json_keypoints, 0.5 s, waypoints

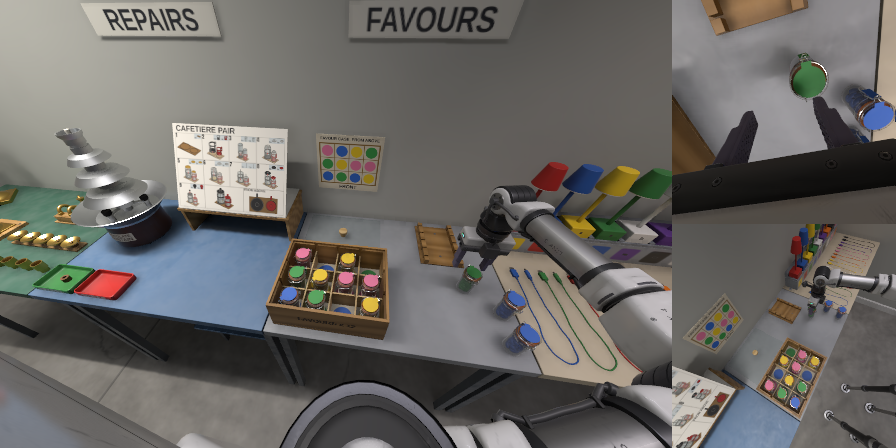R 746 -213 898, 0 1 -100, 15 -99 -1, 64. Base. Camera 249 26 1413, 70 23 -67, 31 -95 0
{"arm": {"points": [746.1, -214.2, 1018.4, 739.3, -171.8, 898.8, 752.1, -254.4, 898.0]}, "base": [0.0, 0.0, 0.000]}

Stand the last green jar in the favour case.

{"arm": {"points": [763.8, -246.0, 1006.1, 757.3, -204.3, 886.3, 770.8, -286.8, 886.0]}, "base": [0.3, -0.3, 0.000]}
